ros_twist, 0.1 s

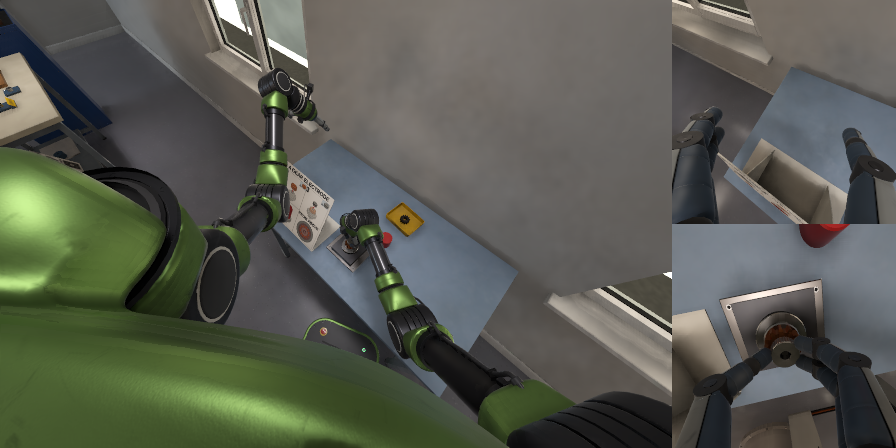R 491 122 957, -5 -9 -99, -47 -88 11, 22, tips 0 -20 145, 12 19 146, -12 19 146. L 771 416 1255, 57 21 -80, 5 -97 -22, 126, tips 0 75 145, 12 -74 147, -12 -74 147. Camera 96 28 1823, 45 18 -88, 38 -93 0

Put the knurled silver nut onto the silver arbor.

right_twist: {linear: {x: 0.000, y: 0.000, z: 0.000}, angular: {x: 0.00, y: 0.00, z: 1.11}}
right_gripper: {position: 0.024}
right_thumb: {thumb_x: 0.000, thumb_y: -0.020, thumb_z: 0.002}
right_index: {index_x: 0.000, index_y: 0.022, index_z: 0.000}
right_middle: {middle_x: 0.000, middle_y: 0.022, middle_z: 0.000}
left_twist: {linear: {x: 0.000, y: 0.000, z: 0.000}, angular: {x: 0.00, y: 0.00, z: 0.00}}
left_gripper: {position: 0.126}
left_thumb: {thumb_x: 0.000, thumb_y: 0.000, thumb_z: 0.000}
left_index: {index_x: 0.000, index_y: 0.000, index_z: 0.000}
left_middle: {middle_x: 0.000, middle_y: 0.000, middle_z: 0.000}
